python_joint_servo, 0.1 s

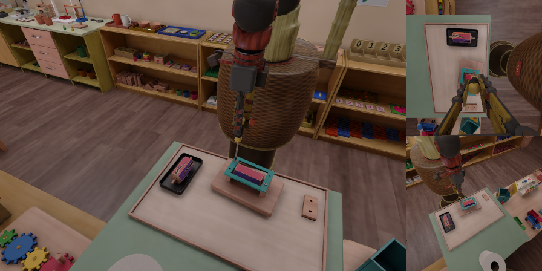R joints -5 -5 41 120 -1 25 -90, 383 30 939, -1 -1 -100, -99 -11 1, 24. Torso joints 265. Camera 853 170 1312, -67 -36 -65, -47 88 0
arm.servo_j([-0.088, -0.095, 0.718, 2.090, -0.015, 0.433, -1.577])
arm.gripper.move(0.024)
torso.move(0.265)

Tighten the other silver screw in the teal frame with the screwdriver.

arm.servo_j([-0.088, -0.091, 0.714, 2.088, -0.008, 0.436, -2.124])
arm.gripper.move(0.015)
